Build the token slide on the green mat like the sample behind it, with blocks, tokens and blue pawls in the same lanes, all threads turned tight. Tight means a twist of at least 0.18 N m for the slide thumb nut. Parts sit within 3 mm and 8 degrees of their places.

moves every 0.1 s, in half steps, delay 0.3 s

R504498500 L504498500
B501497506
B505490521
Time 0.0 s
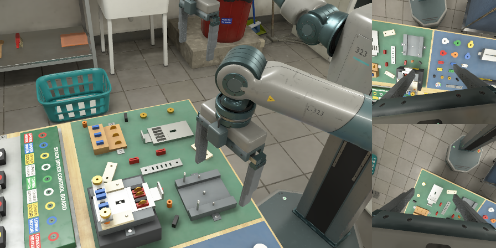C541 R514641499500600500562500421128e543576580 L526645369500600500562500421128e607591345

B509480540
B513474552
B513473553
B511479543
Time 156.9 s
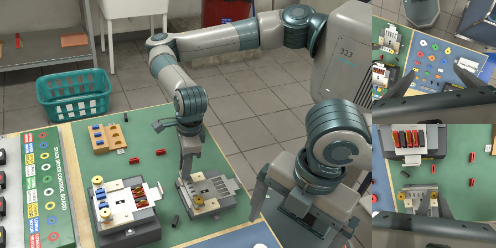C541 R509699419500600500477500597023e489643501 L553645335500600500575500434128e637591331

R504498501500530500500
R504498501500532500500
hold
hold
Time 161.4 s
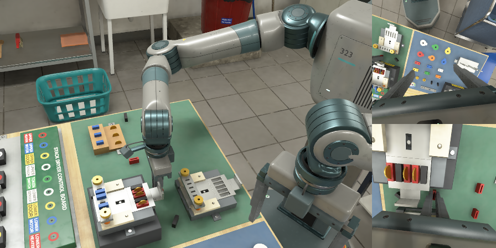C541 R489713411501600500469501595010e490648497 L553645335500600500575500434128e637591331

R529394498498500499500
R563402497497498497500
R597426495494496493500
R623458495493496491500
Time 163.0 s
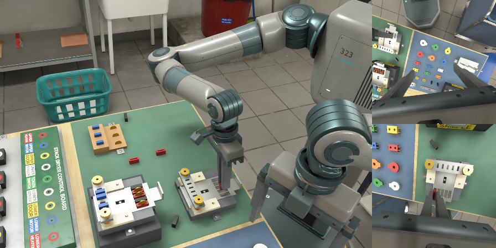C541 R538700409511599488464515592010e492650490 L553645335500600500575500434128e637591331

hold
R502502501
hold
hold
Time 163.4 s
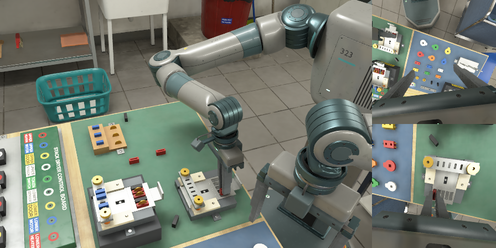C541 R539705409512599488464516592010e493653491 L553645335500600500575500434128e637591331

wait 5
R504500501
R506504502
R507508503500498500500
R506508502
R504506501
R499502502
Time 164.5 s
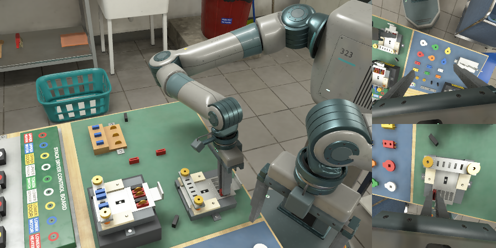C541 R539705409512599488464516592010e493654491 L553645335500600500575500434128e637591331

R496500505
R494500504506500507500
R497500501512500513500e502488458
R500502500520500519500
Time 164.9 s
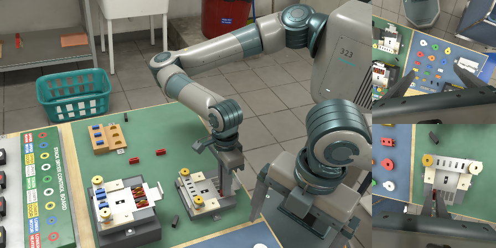C541 R539707409512599488463516592010e493655491 L553645335500600500575500434128e637591331

R502504501522500521500
R502504501516500515500
R504506501
R504506501
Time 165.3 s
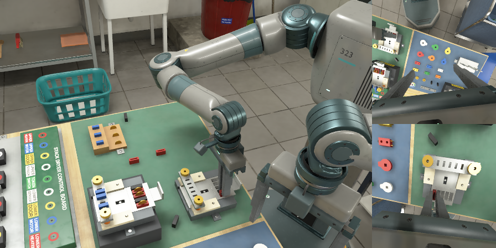C541 R539707409508599491463511592010e493653486 L553645335500600500575500434128e637591331

R504508501
hold
hold
R502500501
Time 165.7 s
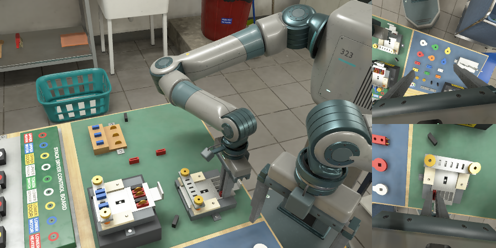C541 R539708409500600500463500593010e494653480 L553645335500600500575500433128e637591331

hold
hold
R502500501500500500531
hold
hold
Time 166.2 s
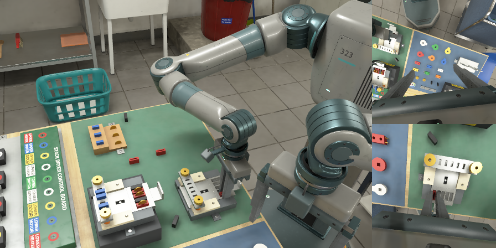C541 R539709409500600500462500593010e495653480 L553645335500600500575500434128e637591331

hold
R502484501
R500456500e493470491
R485430490499510502500e484436487
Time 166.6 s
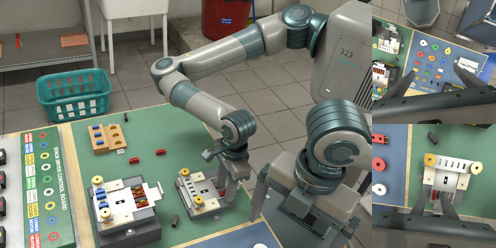C541 R539709409500600500462500593041e495653480 L553645335500600500575500434128e637591331

R459416473499524502500e483424483
R430424455500542500500e488434482
R406440439501556498500e495456481
R394460432501562498500e499468476
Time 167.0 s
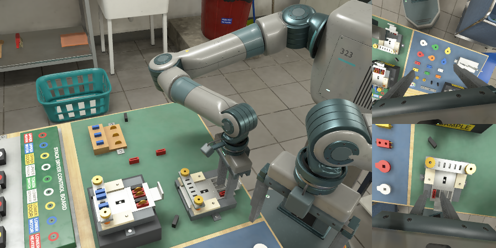C541 R538702408500600500465500594041e493649479 L553645335500600500575500434128e637591331

R391476429500564500500
R399492434499558502500
R411508441499552502500
R430530455499540502500
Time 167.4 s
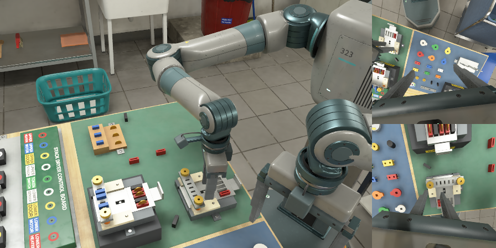C541 R522693398501600500495500600041e492640476 L553645335500600500575500434128e637591331

R451548467499530504500
R471560480499518504500
R488560491
R497550497
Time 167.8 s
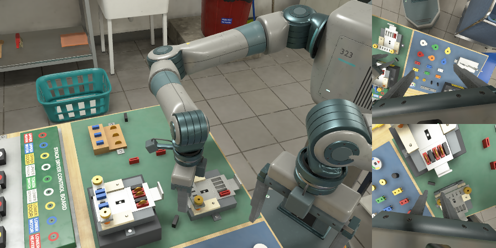C541 R508695388501600501524499597041e493638471 L553645335500600500575500434128e637591331

R500536500
R502520501
hold
hold
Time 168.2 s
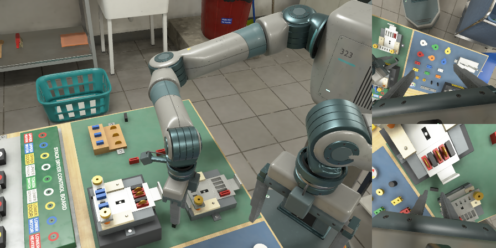C541 R505704386500600500529500596041e494643470 L553645335500600500575500434128e637591331

hold
R502512501500500500505
R501526503
R501536503
R501532503
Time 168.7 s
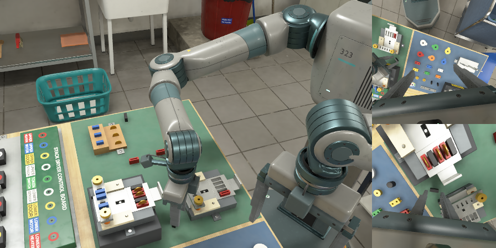C541 R505706386500600500529500596041e495644471 L553645335500600500575500434128e637591331

R502520501
hold
hold
hold
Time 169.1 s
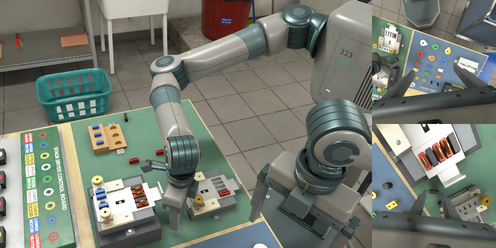C541 R505711386500600500529500596046e495647471 L553645335500600500575500434128e637591331

R502498501500500500460
R502498501500500500460
R502498501500500500462
hold
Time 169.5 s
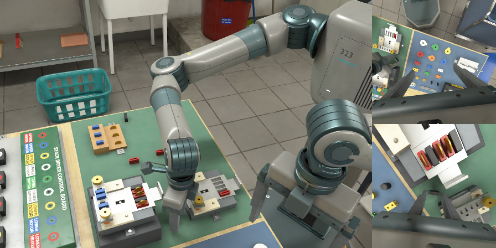C541 R505713386500600500529500596046e495647471 L553645335500600500575500434128e637591331

R502494501
R502470501
R504440501498496499500
R512408509498482499500
R520394519496462499500
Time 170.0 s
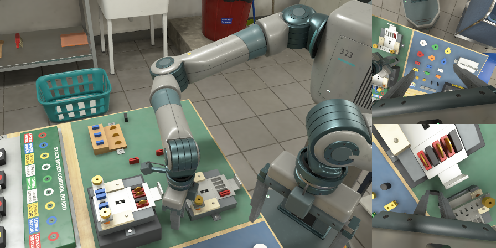C541 R505712386500600500529500596031e495647471 L553645335500600500575500434128e637591331

R534410528496438499500
R542434536497420497500
R549464539495410496500
R550480541494406498500
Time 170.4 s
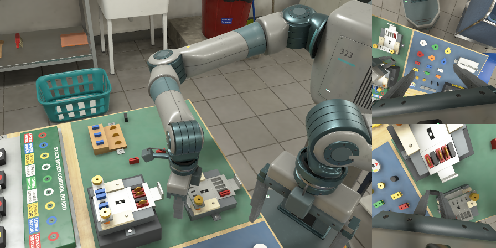C541 R506701387500600499521501598031e493642472 L553645335500600500575500434128e637591331

R550492541493406497500
R550494541492406499500
R550496541492406499500
R550496543489406500500
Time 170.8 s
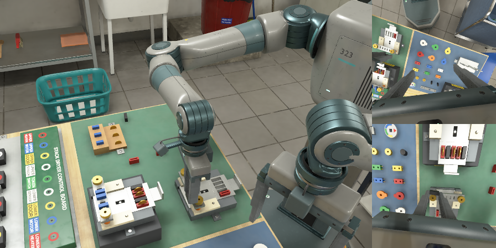C541 R514692394503600496466505594031e491638477 L553645335500600500575500434128e637591331

R550498541489406500500
R550498541489406500500
R550498541488406502500e496500531
R550502541488406504500e496500531
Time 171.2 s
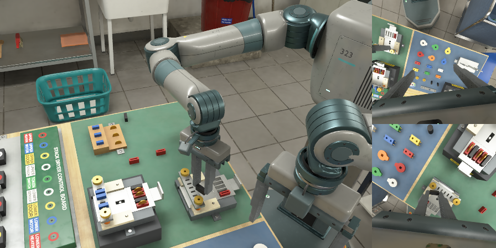C541 R522692401506600493422509562031e490638483 L553645335500600500575500434128e637591331

R548508541488408504500e496502531
R545518537488414504500
R539530533490426504500
R533544526490440503500
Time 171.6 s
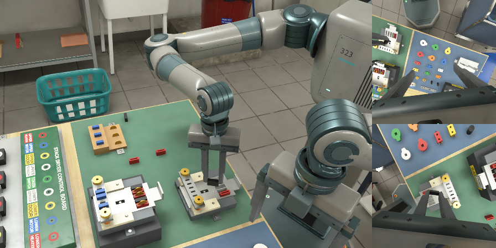C541 R530692408509599490401510512031e489638490 L553645335500600500575500434128e637591331

R525550518493458502500
R516552513496474500500
R509540506
R506530502
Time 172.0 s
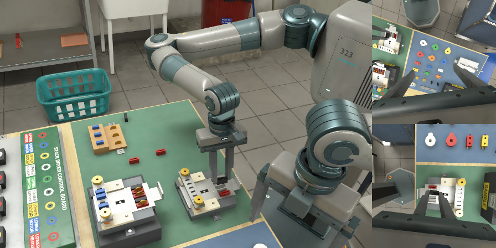C541 R535696412511599488404507474031e489641494 L553645335500600500575500434128e637591331

R502516501
hold
R502502501
hold
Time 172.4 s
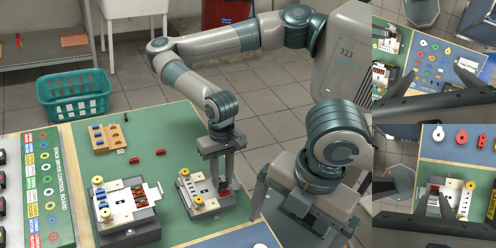C541 R537704414512598488407507463031e489645497 L553645335500600500575500434128e637591331

hold
R503500499
R505504498
R505508498
R504508500
R502504501
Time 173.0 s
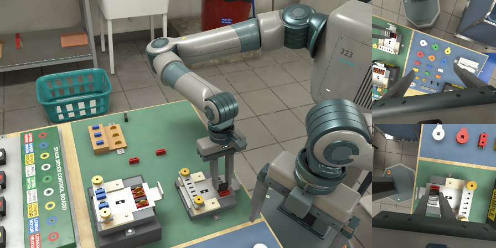C541 R537705414512598488407507463031e490646497 L553645335500600500575500434128e637591331

R497502503
R496500505503500503500
R497500503509500510500
R499500502517500517500
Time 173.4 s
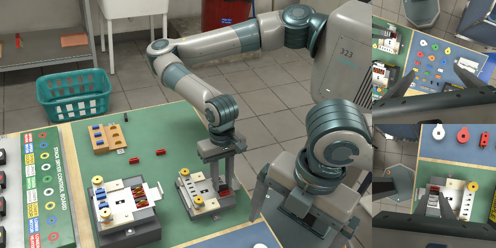C541 R538707414512598488407507463031e490647497 L553645335500600500575500434128e637591331

R502500501522500521500
R503502499519500518500
R503504499
R503506499505500504500
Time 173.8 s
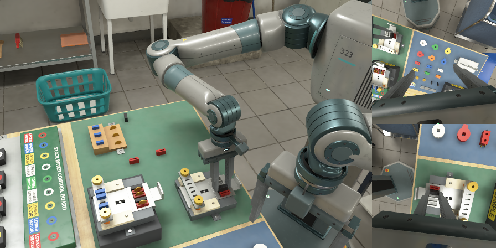C541 R537707414508599491407505463031e490646493 L553645335500600500575500434128e637591331

R504508501
R504508501
hold
hold
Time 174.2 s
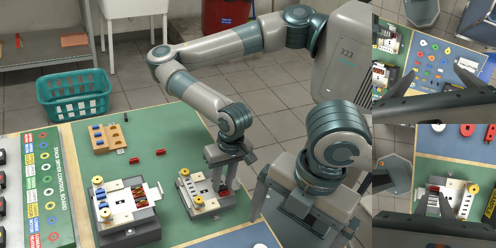C541 R537708413500600500407500463031e491646485 L553645335500600500575500433128e637591331

hold
R502500501500500500515
hold
hold
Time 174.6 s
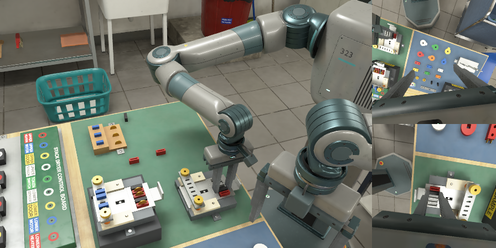C541 R537709414500600500407500463031e491646485 L553645335500600500575500433128e637591331

hold
R504494501
R502472501
R499444504
R477418521
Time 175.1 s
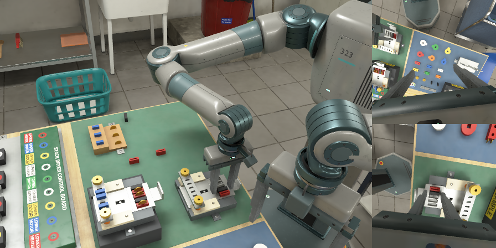C541 R537709413500600500407500463046e491646485 L553645335500600500575500434128e637591331

R451410543
R417434573e477446603
R395472592e483462635
R379502605e493476652
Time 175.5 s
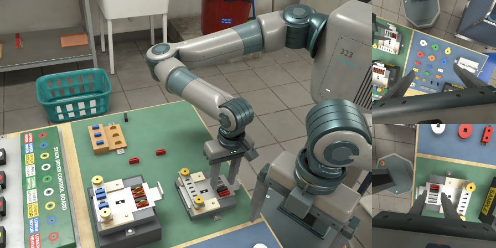C541 R537702414500600500407500463046e490643485 L553645335500600500575500434128e637591331

R374516607500502500500e503480654
R374520607
R379524605
R389526596
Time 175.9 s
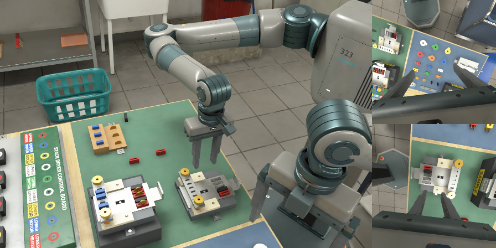C541 R521695427500600500407500463046e487635505 L553645335500600500575500434128e637591331

R402530584
R427532566
R450534545
R473528526
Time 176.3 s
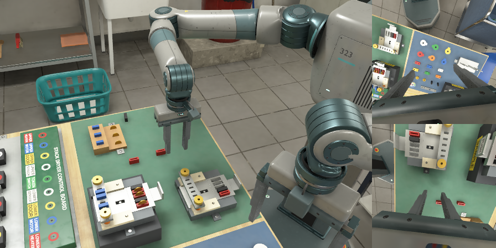C541 R500699444501600499407501464046e490632529 L553645335500600500575500434128e637591331

R489522511
hold
R502504501
hold
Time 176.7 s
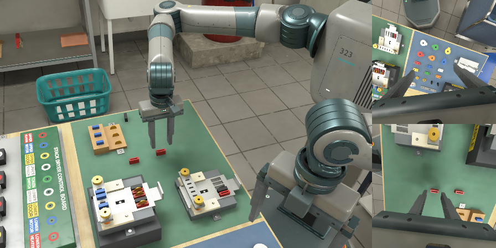C541 R489705454501600500407501464046e492632539 L553645335500600500575500434128e637591331

hold
R504512500500502500500
R504524500
R504534500
